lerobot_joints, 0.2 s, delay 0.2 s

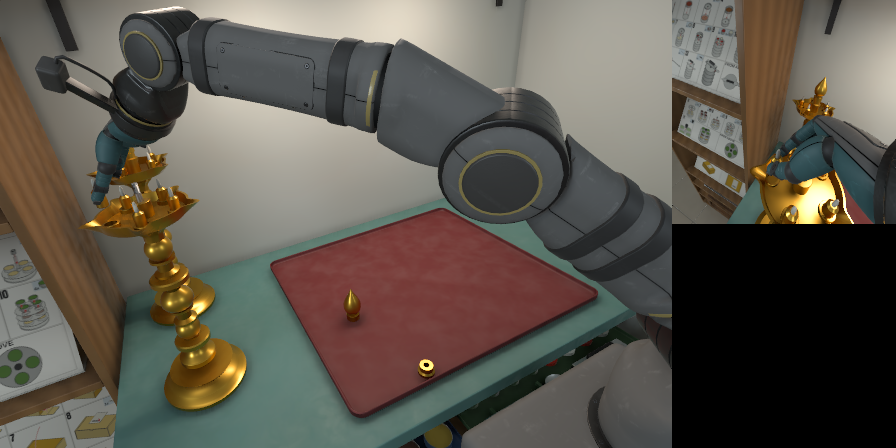R joints -53 43 -14 34 3 54 57, 493 494 1229, -2 57 -82, 100 3 0, 3, tips 13 28 105, 13 49 106, 5 37 54. Torso joints 587. Base. Camera -20 394 1378, 82 -33 -47, -42 -90 -10
{"j1.pos": -53.2, "j2.pos": 43.4, "j3.pos": -13.5, "j4.pos": 34.3, "j5.pos": 3.4, "j6.pos": 54.5, "j7.pos": 57.0, "grip.pos": 4, "thumb_x.pos": 13.4, "thumb_y.pos": 27.7, "thumb_z.pos": 105.2, "index_x.pos": 13.1, "index_y.pos": 49.4, "index_z.pos": 106.0, "middle_x.pos": 5.2, "middle_y.pos": 37.2, "middle_z.pos": 54.2, "t1.pos": 587.2, "forward.pos": 0.0, "left.pos": 0.0, "turn_left.pos": 0.0}

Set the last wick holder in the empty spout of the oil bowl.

{"j1.pos": -54.4, "j2.pos": 40.9, "j3.pos": -13.8, "j4.pos": 42.4, "j5.pos": 2.8, "j6.pos": 48.7, "j7.pos": 57.4, "grip.pos": 0, "thumb_x.pos": 14.4, "thumb_y.pos": 37.2, "thumb_z.pos": 102.8, "index_x.pos": 14.3, "index_y.pos": 39.8, "index_z.pos": 103.0, "middle_x.pos": 5.1, "middle_y.pos": 37.1, "middle_z.pos": 54.8, "t1.pos": 587.2, "forward.pos": 0.0, "left.pos": -0.1, "turn_left.pos": 0.0}
